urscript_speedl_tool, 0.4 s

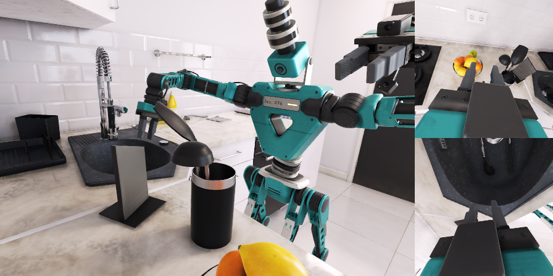R -226 245 839, -19 96 -21, 65 28 71, 34. L 227 -9 362, -79 40 -46, -52 -4 85, 36. Camera 1279, 1 28 96, 100 -3 0

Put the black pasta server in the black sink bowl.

halt
